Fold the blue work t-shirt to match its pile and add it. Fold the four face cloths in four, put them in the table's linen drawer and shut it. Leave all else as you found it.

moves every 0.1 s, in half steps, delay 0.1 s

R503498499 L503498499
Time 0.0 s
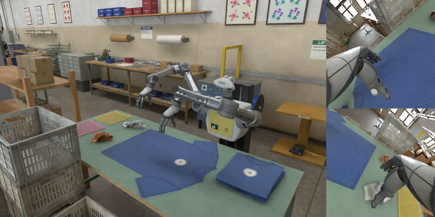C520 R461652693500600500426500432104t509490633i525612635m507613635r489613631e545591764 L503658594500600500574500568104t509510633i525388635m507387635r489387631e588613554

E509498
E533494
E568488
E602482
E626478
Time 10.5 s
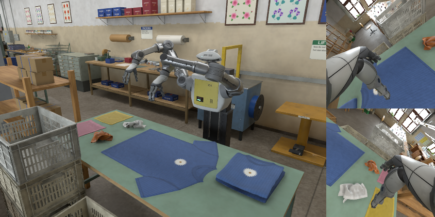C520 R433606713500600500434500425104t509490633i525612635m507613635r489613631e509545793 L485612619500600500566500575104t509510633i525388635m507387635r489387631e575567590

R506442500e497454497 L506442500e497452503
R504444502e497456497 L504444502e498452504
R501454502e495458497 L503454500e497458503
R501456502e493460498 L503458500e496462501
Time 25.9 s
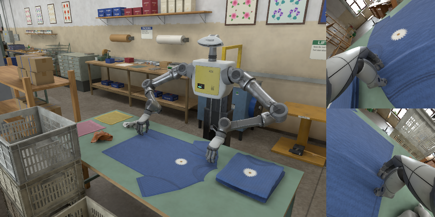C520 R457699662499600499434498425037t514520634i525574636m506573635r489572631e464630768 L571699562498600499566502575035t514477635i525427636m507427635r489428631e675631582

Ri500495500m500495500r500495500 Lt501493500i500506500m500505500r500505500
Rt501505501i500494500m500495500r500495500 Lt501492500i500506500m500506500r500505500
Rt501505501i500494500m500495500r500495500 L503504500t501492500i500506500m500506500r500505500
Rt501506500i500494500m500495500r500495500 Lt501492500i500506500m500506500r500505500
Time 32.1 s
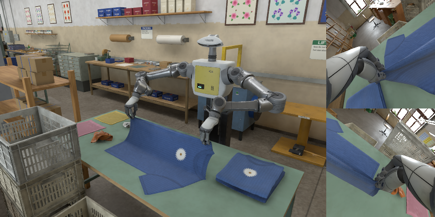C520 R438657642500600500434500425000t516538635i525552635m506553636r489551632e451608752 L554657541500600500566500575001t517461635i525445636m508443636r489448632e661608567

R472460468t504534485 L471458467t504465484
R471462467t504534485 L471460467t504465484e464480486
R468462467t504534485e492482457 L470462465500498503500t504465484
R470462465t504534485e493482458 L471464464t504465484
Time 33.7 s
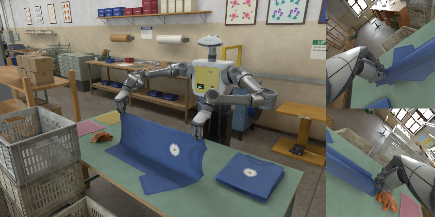C520 R424641625500600500434500425000t516538635i525552635m506553636r489551632e448601734 L539641525499600500565500576001t517461635i525445636m508443636r489448632e644601562

Rt504534485 Lt504465484
Rt504534485 Lt504465484
Rt504534485 Lt504465484
Rt504534485 Lt504465484
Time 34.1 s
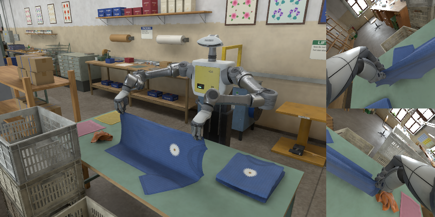C520 R424641625500600500434500425000t516538635i525552635m506553636r489551632e448601734 L539641525499600500565500576001t517461635i525445636m508443636r489448632e644601562

Rt504534485 Lt504465484
Rt504534485 Lt504465484
Rt504534485 Lt504465484
Rt504534485 Lt504465484
Rt504534485 Lt504465484
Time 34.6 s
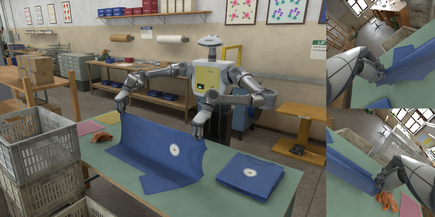C520 R424641625500600500434500425000t516538635i525552635m506553636r489551632e448601734 L539641525499600500565500576001t517461635i525445636m508443636r489448632e644601562

Rt504534485 Lt504465484
Rt504534485 Lt504465484
Rt504534485 Lt504465484
R503498503t504534485 Lt504465484
R504502505498500501500t504534485 L503502503t504465484
R507508508t504534485 L505508506497500500500t504465484
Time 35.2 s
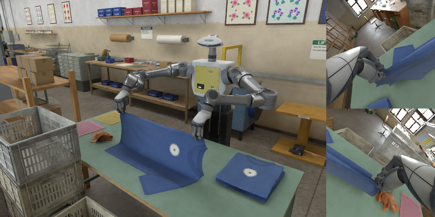C520 R424641625500600500434500425000t516538635i525552635m506553636r489551632e448601734 L539641525499600500565500576001t517461635i525445636m508443636r489448632e644601562

R509514511498500504500t504534485 L509514511496502501500t504465484
R513518515495500507500t504534485 L514518517494502505500t504465484
R518522521492500507500t504534485 L519524518494500505500t504465484
R521524527492500507500t504534485 L522524526492500507500t504465484
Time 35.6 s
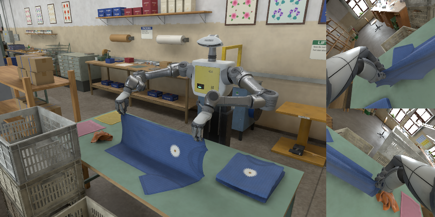C520 R426644627497600498434497425000t516538635i525552635m506553636r489551632e448603737 L541644526498600498566503575001t517461635i525445636m508443636r489448632e647603563

R525524532491500508500t504534485i494482491 L525522529491500508500t504465484
R529522533491500508500t504534485 L529520533491500508500t504465484
R531520536491500508500t504534485 L533518535491500508500t504465484
R533518538491500508500t504533485 L534518536491500508500t504465484
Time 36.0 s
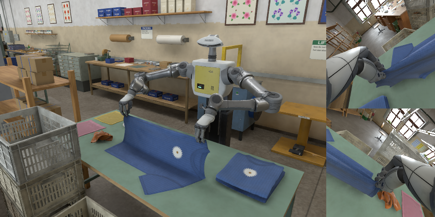C520 R430649632492599492435488425000t517539634i526553635m506553637r489551632e450607745 L545649531493599491565511575001t517461635i525445636m508443636r489448632e655607565

R533518538491500508500t504533485e511516543 L534518536491500508500t504465484
R531520536491500508500t504533485 L531522536489500509500t504465484
R529524533489500509500t504533485 L530524535489500509500t504465484e538520520
R528528532489500509500t504533485 L529528533489502509500t504465484e535524522
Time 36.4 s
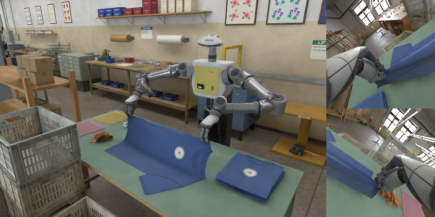C520 R436653639486598485435480427000t517539634i526553635m506553637r489551632e452611755 L551653538487598484564520574001t517461635i525445636m508443636r489448632e664612569

R528530532489498509500t504533485 L528528532489502509500t504465484
R528532532489498509500t504533485 L526532530489500509500t504465484
R526532530488500508500t504533485 L526532530489500509500t504465484
R525534529488500508500t504533485 L525536529489500509500t504465484
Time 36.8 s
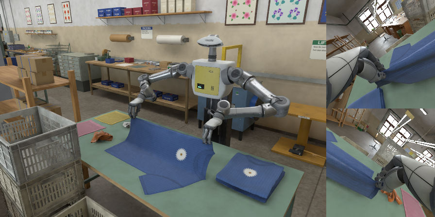C520 R441658645480596479437471428000t517539634i526553635m506553637r489551632e457618764 L556658544481596478563529572001t517461635i525445636m508443636r489448632e672618575

R524536527489500509500t504533485 L525536526489500509500t504465484
R521538524489500509500t504533485 L522538523491500508500t504465484
R518540524491500508500t504533485 L520540523491500508500t504465484
R518544521492500507500t504533485e531538523 L520542523491500508500t504465484e522538534
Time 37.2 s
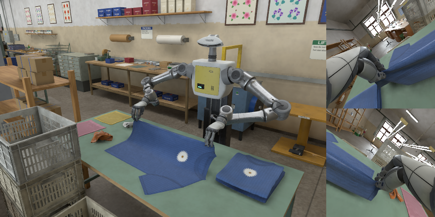C520 R446666650474592470440460431000t517539634i526553636m506554637r489551632e463626771 L561666549475592470561539569001t517461635i525445636m508443636r489448632e678626582

R518542521492500507500t504533486e530536522 L520542523492500507500t504465484
R520538523492500507500t504532486e531534523 L520538523494500505500t504465484
R521534527494500505500t504532486e532530525 L524536524494500505500t504465484
R523528530495500504500t504532485e532524528 L526528527494500505500t504465484
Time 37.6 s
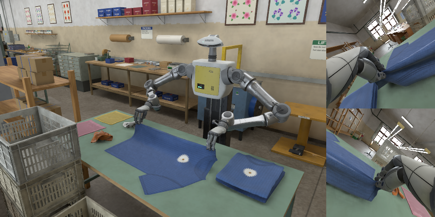C520 R449675654469589465442454433000t517540634i526554636m506554637r489551632e470634776 L565675553471589465559546567001t517461635i525445636m508443636r489448632e683634589

R528526532495500504500t504532485e532520528 L528526532t504465484
R528526532t504532485 L528524532497500503500t504465484
R528526532498500501500t504532485 L528526532t504465484
R526528530t504532486 L528528529t504465484
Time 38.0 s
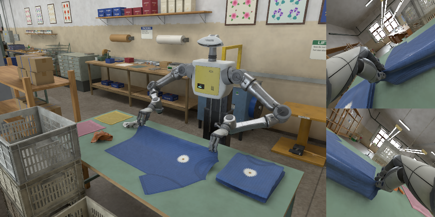C520 R454680659467587463443450435000t517540634i527554636m506554637r489551632e477638782 L569680558468587463558549565001t517461635i525445636m508443636r489448632e688638596

R526528530t504532486 L528530529t504465484
R525532529t504532486 L525532529t504465484
R524534527t504532485e524510519 L524532527t504465484
R520534523t504532485e520510514 L520532523t504465484
